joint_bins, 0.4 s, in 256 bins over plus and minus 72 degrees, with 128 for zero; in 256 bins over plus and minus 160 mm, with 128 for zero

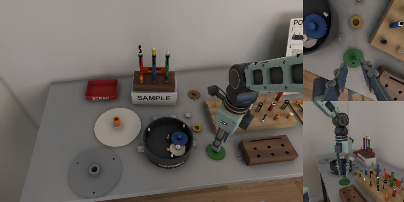R joints -2 0 -39 135 0 45 -39, 276 -185 74, 1 0 -100, 2 -100 0, 34. Torso joints 242. Base. Camera 183 225 695, 45 -47 -76, -73 -68 -2

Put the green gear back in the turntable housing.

130 135 128 131 136 119 120 63 128 128 128 128
